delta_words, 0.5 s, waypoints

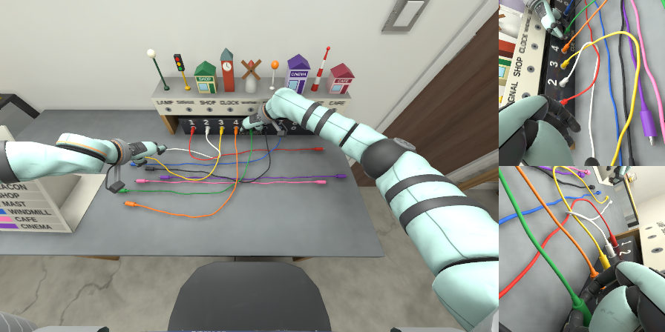R 6 469 465, 0 94 33, -100 0 0, 2, tips 16 28 89, 16 47 91, 6 38 52. L -309 432 316, -29 91 30, -72 0 -69, 22, tips 13 -15 91, 13 -64 92, 5 -37 62. Base. Head 0 46. Camera 501, 0 83 55, 100 0 0

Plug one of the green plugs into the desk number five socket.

R right 2 away 9 tipaway 0 close 1t501515493i503485489m500499501 L away 1 tipaway 0 open 1t500500500i500500500m500500500 B500500500 E501500
